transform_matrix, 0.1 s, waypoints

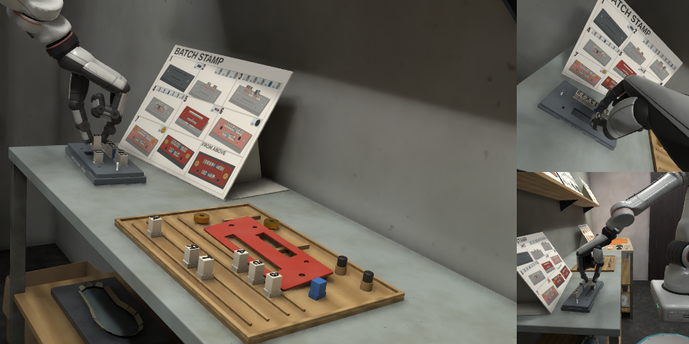R 478 146 79, 1 -2 -100, 100 -8 1, 0, tips 29 50 177, 30 84 178, 7 58 91, -14 53 83, -30 53 77. Base. Camera 16 -1037 388, 58 76 -27, 81 -57 12
matrix: 0.080 0.997 0.005 0.478 0.997 -0.080 -0.018 0.146 -0.017 0.007 -1.000 0.079; gripper: 0.000; thumb: 0.029 0.050 0.177; index: 0.030 0.084 0.178; middle: 0.007 0.058 0.091; ring: -0.014 0.053 0.083; little: -0.030 0.053 0.077
base: 0.000 0.000 0.000

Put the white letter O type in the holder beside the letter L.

matrix: 0.076 0.997 -0.015 0.477 0.997 -0.076 0.001 0.141 0.000 -0.015 -1.000 0.065; thumb: 0.030 0.054 0.176; index: 0.030 0.080 0.177; ring: -0.014 0.054 0.083; little: -0.029 0.053 0.078
base: 0.000 0.001 0.000
